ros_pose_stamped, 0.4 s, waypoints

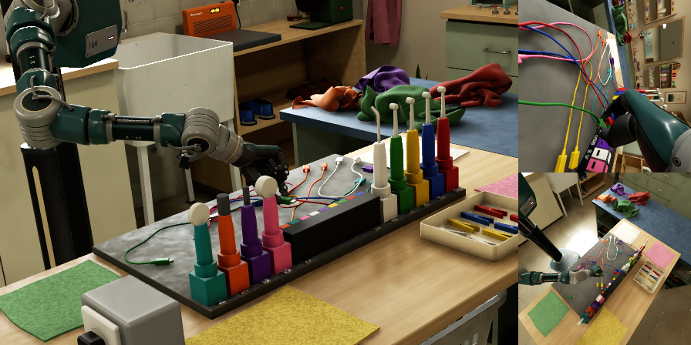R 667 -220 91, 57 -6 -82, 16 99 4, 3, tips 14 34 124, 16 60 125, 7 45 63, -10 42 56, -22 42 51. Base. Camera 1320 -1635 710, -42 84 -34, 91 41 -8
pose: {position: {x: 0.6669, y: -0.2204, z: 0.0909}, orientation: {x: 0.081, y: 0.950, z: -0.005, w: 0.302}}
gripper: {position: 0.0029}
thumb: {thumb_x: 0.0144, thumb_y: 0.0344, thumb_z: 0.1235}
index: {index_x: 0.0156, index_y: 0.0600, index_z: 0.1248}
middle: {middle_x: 0.0067, middle_y: 0.0446, middle_z: 0.0628}
ring: {ring_x: -0.0099, ring_y: 0.0424, ring_z: 0.0562}
little: {little_x: -0.0215, little_y: 0.0416, little_z: 0.0510}
base: {forward: 0.0000, left: 0.0000, turn_left: 0.000}

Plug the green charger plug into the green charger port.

pose: {position: {x: 0.7295, y: -0.1744, z: 0.0729}, orientation: {x: 0.186, y: 0.934, z: -0.039, w: 0.302}}
gripper: {position: 0.0000}
thumb: {thumb_x: 0.0179, thumb_y: 0.0608, thumb_z: 0.1122}
index: {index_x: 0.0205, index_y: 0.0342, index_z: 0.1133}
middle: {middle_x: 0.0066, middle_y: 0.0446, middle_z: 0.0627}
ring: {ring_x: -0.0104, ring_y: 0.0419, ring_z: 0.0566}
little: {little_x: -0.0208, little_y: 0.0408, little_z: 0.0517}
base: {forward: 0.0001, left: 0.0001, turn_left: 0.000}
